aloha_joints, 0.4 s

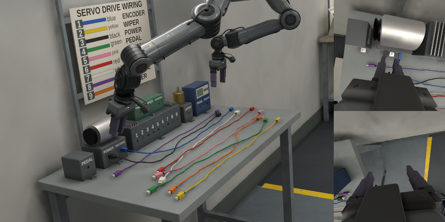R joints -39 4 -6 121 11 -76 14, 222 -238 907, 9 -2 -100, -29 -96 -1, 94. L joints 10 54 5 46 -64 -12 18, 427 657 955, 40 -14 -91, -34 -94 0, 23. Torso joints 638. Base. Camera -197 2014 1411, 29 -92 -27, -96 -27 -11
[0.169, 0.938, 0.088, 0.805, -1.114, -0.216, 0.316, 0.24, -0.679, 0.070, -0.110, 2.108, 0.191, -1.332, 0.240, 1.00, 0.638, 0.000, 0.000, 0.000]

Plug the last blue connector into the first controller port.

[-0.176, 0.897, 0.244, 1.241, -1.108, -0.248, 0.452, 0.24, -0.680, 0.070, -0.110, 2.109, 0.191, -1.332, 0.240, 1.00, 0.638, 0.000, 0.000, 0.000]
